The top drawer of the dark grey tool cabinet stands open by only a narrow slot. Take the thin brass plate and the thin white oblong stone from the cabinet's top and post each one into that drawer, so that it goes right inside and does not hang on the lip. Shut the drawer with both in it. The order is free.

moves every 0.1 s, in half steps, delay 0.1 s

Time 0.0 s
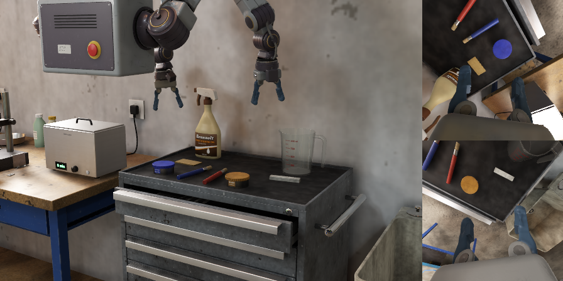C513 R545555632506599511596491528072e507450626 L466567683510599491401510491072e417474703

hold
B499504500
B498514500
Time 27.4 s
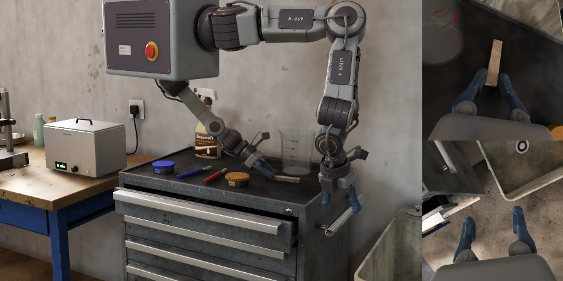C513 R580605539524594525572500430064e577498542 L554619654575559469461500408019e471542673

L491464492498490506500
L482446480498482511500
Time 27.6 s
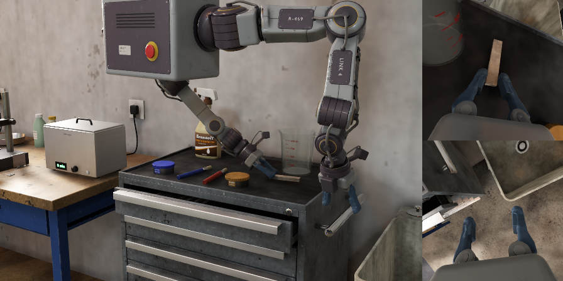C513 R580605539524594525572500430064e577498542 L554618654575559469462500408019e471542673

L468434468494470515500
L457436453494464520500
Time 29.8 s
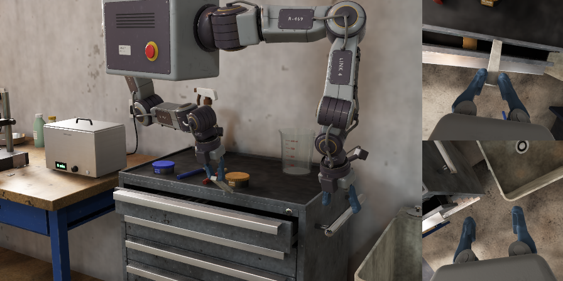C513 R580605539524594525572500430064e577498542 L506605600519596521580497441019e454562645

hold
L502506494498492503500
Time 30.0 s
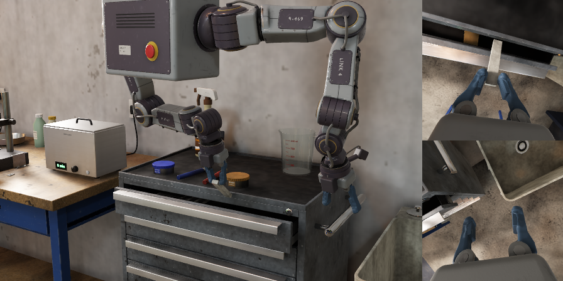C513 R580605539524594525572500430064e577498542 L507607598514597521584500446019e455562641

hold
hold
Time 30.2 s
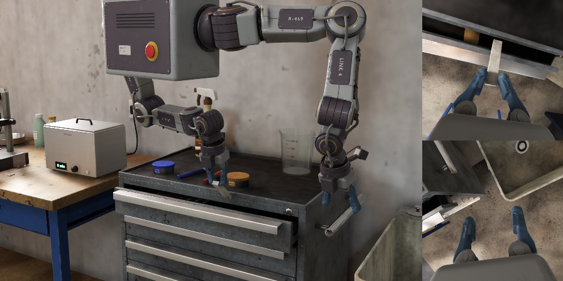C513 R580605539524594525572500430064e577498542 L507608598513597521585500448019e455562639

L500500500
hold
L500502500
L499512504
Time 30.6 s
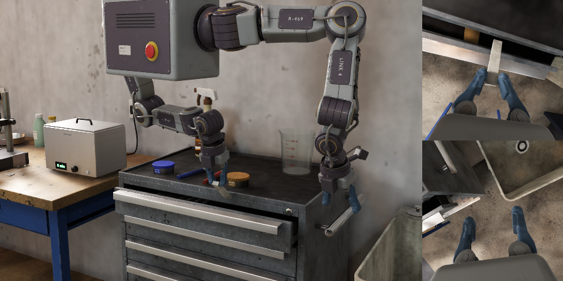C513 R580605539524594525572500430064e577498542 L507608598513597521586500448019e455562639

L497524508
L494540515
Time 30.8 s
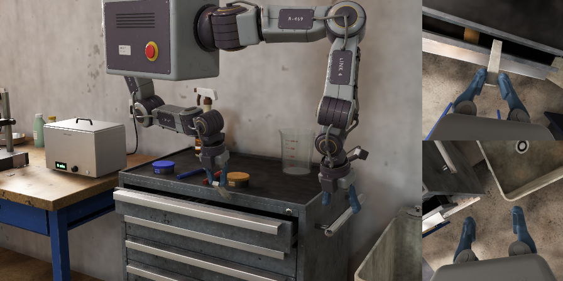C513 R580605539524594525572500430064e577498542 L507608598513597521586500448019e455562639

L492552522500502500500
L496556531
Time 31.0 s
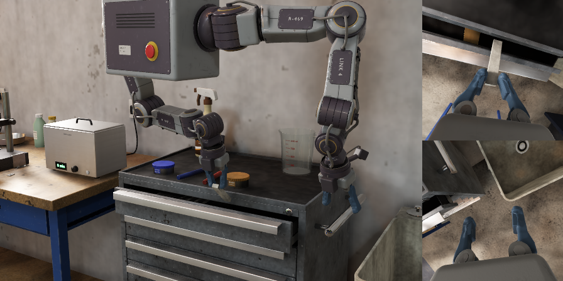C513 R580605539524594525572500430064e577498542 L506611599513597521586500448019e454562640

L499554540
L504548547
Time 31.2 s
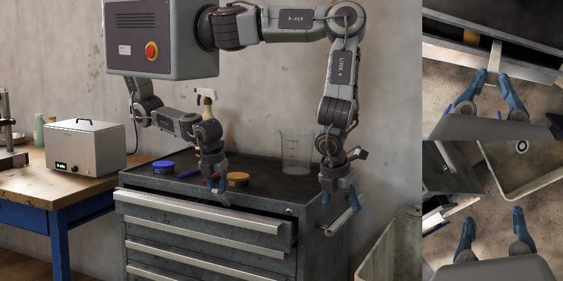C513 R580605539524594525572500430064e577498542 L506615601512597521585500448019e453562641

L509544550
L512540550
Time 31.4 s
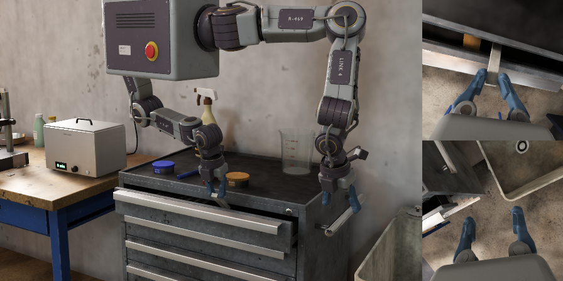C513 R580605539524594525572500430064e577498542 L506619604512597521585500448019e452562643

L513538545
L513538538505500496500
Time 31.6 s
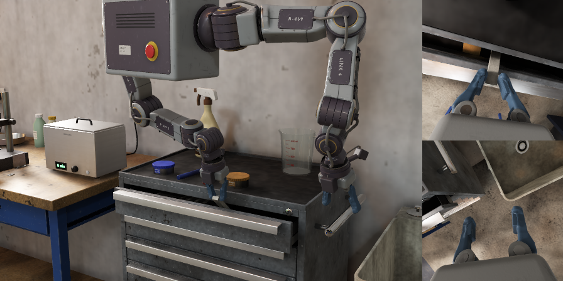C513 R580605539524594525572500430064e577498542 L507623608512597521585500448019e452562644

L513540531512500494500
L513540524516500491500
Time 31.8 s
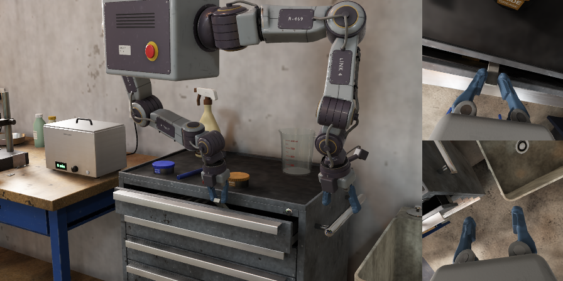C513 R580605539524594525572500430064e577498542 L508626611513597521585500448019e452562645

L510540517514500490500
L508534513510500492500
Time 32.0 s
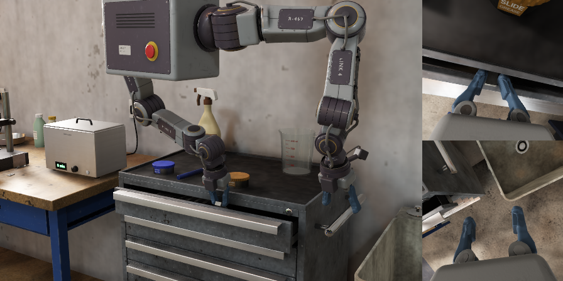C513 R580605539524594525572500430064e577498542 L509629613515596525585500448019e454562645

L504526508505500496515
L503516507
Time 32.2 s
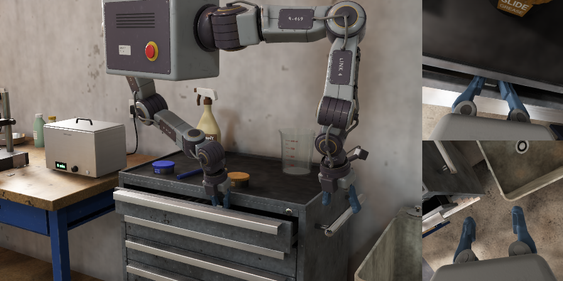C513 R580605539524594525572500430064e577498542 L510632615517594528585500448019e456561645

hold
hold
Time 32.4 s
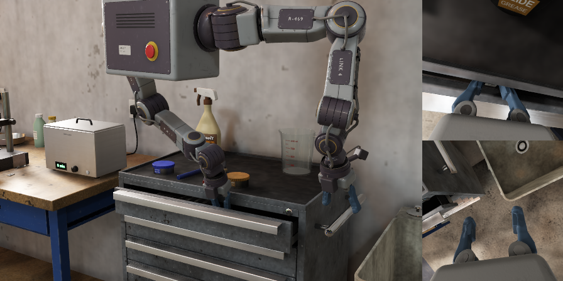C513 R580605539524594525572500430064e577498542 L510634615518594529585500448021e456561644

hold
hold
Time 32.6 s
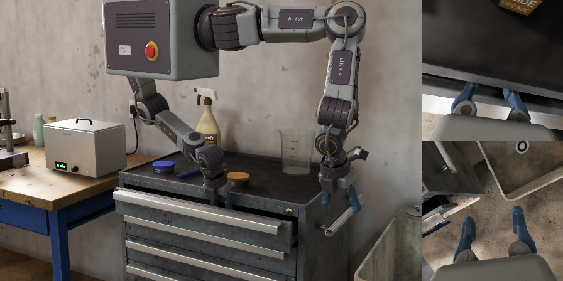C513 R580605539524594525572500430064e577498542 L510634615518594529585500448034e456561644

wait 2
L498492499
L496484495
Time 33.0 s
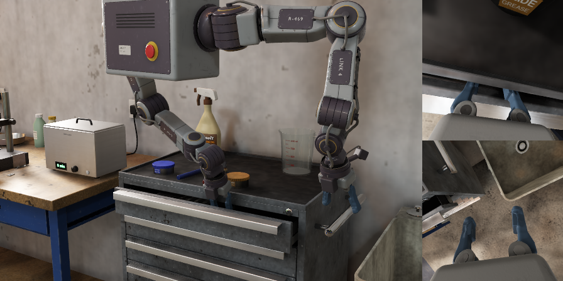C513 R580605539524594525572500430064e577498542 L510634615518594529585500448034e456561644

L494466491
L489452485
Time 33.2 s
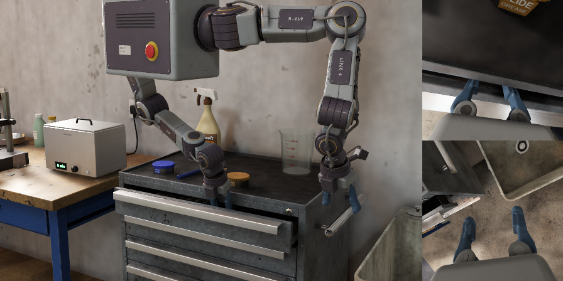C513 R580605539524594525572500430064e577498542 L510633615518594529585500448034e456561645

L480440476501504498500
L466438472505508496500
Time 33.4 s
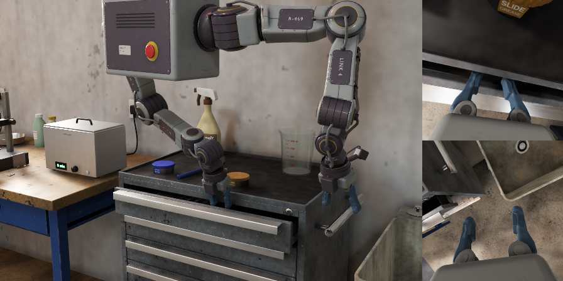C513 R580605539524594525572500430064e577498542 L509629614518594529585500448034e455561646

L445452464507516493500
L421472460511524491500
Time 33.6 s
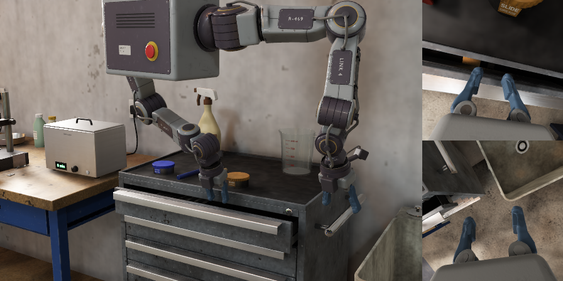C513 R580605539524594525572500430064e577498542 L506624611520594529584499446034e455561648

L403492455515532489500
L391508457517536485500
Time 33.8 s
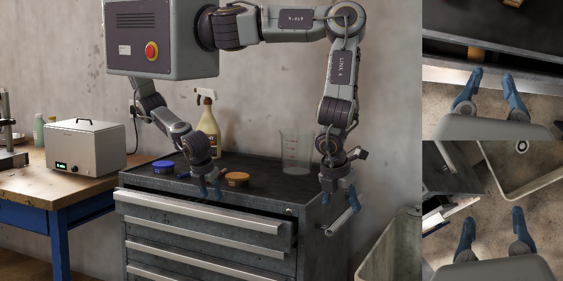C513 R580605539524594525572500430064e577498542 L501621608525592530580498440034e455561650

L398524464517538485500
L414538477517536485500
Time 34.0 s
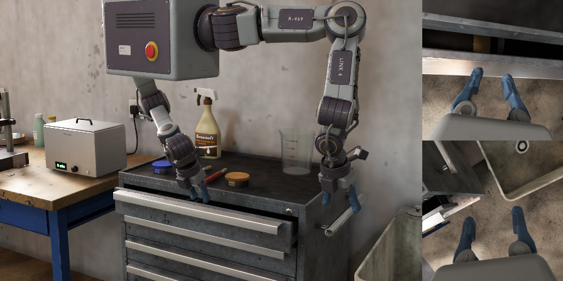C513 R580605539524594525572500430064e577498542 L492622604532589532574498433034e457559652

L436552490515534489500
L457558499512530489500
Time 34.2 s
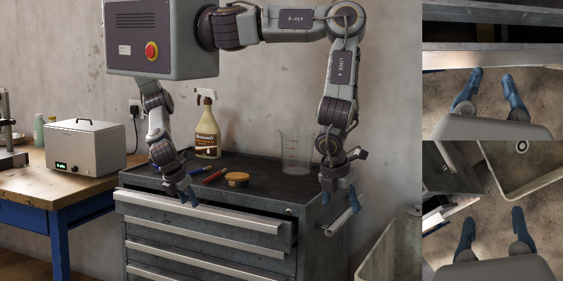C513 R580605539524594525572500430064e577498542 L485625603539586533567498426034e460558651

L474554506510524492500
L485542507507518493500
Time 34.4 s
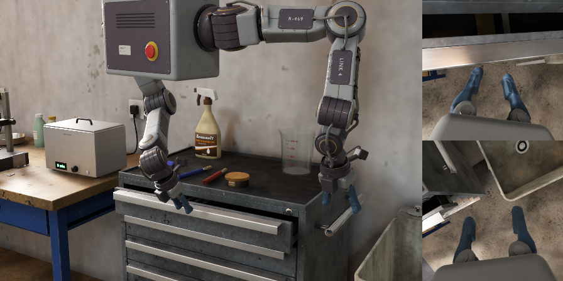C513 R580605539524594525572500430064e577498542 L482630603544584532560499420034e462558648

L493524507
L498512506
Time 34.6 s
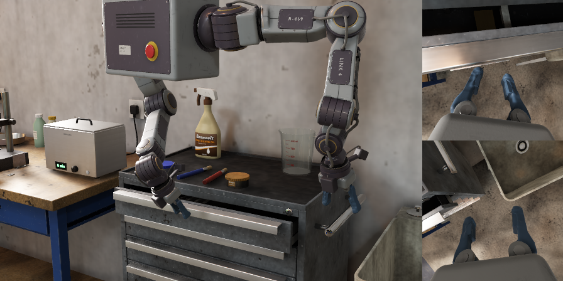C513 R580605539524594525572500430064e577498542 L481633603547582532556500417034e463558647

L502504508
L506502512
